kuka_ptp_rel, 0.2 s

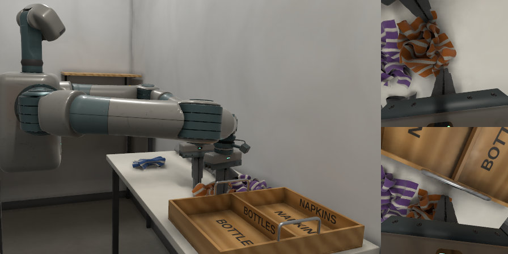R joints 92 43 -100 99 -90 81 -48, 620 -247 14, 0 0 -100, -97 -24 0, 2. L joints 91 4 -99 83 90 -81 -13, 605 -86 14, 3 0 -100, -100 5 -3, 2. Torso joints 602. Base. Camera 47 -1274 445, 40 90 -16, 92 -40 4

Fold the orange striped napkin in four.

R: PTP_REL {A1 0.35, A2 0.39, A3 0.11, A4 0.90, A5 -0.03, A6 0.15, A7 0.73}
R: GRIP(0.0)
L: PTP_REL {A1 0.31, A2 0.17, A3 0.20, A4 0.42, A5 0.21, A6 -0.25, A7 0.21}
L: GRIP(0.0)
